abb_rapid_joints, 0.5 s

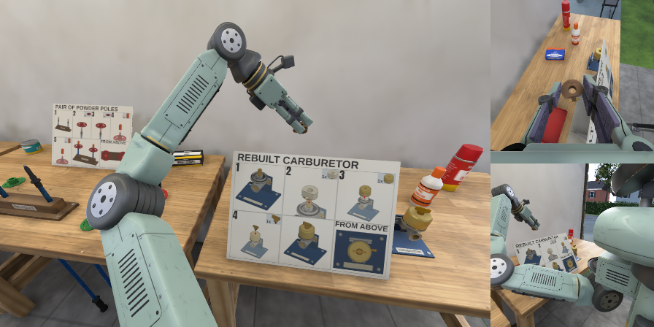R joints -47 100 49 83 57 89 26, 743 -100 341, 15 -73 -67, -98 -20 0, 37. Torso joints 612. Base. Head 4 32. Camera 245 6 513, 85 6 -53, 7 -100 0
MoveAbsJ [-46.5,100.3,49.4,82.9,57.0,89.3,26.1], vmax, fine, tool0;
g_MoveTo 37.4;
Set_torso [611.6];
Set_base [0.0,0.0,0.0];
Set_head [4.0,32.1];

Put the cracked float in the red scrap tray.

MoveAbsJ [-44.7,98.8,50.8,78.4,57.4,91.8,32.3], vmax, fine, tool0;
g_MoveTo 0.2;
Set_base [0.1,0.3,0.0];
